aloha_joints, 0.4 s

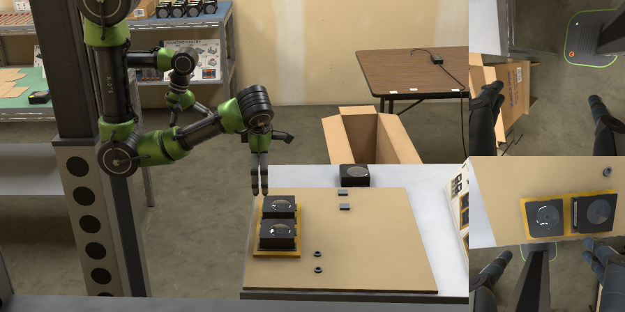R joints -1 -11 126 43 -108 107, 375 -145 1064, 0 0 -100, 0 -100 0, 110, tips 0 -64 145, 12 63 146, -12 63 146. L joints 0 -57 145 0 -108 0, 136 220 1031, 34 0 -94, -94 0 -34, 126, tips 0 75 145, 12 -74 147, -12 -74 147. Torso joints 811. Base. Camera 489 -1396 1762, -13 88 -45, 99 11 -6
[0.004, -0.992, 2.522, 0.001, -1.885, -0.006, 1.00, 0.000, 0.075, 0.145, 0.012, -0.074, 0.147, -0.012, -0.074, 0.147, -0.018, -0.185, 2.191, 0.743, -1.888, 1.867, 0.87, 0.000, -0.064, 0.145, 0.012, 0.063, 0.146, -0.012, 0.063, 0.146, 0.811, 0.000, 0.000, 0.000]

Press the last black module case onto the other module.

done
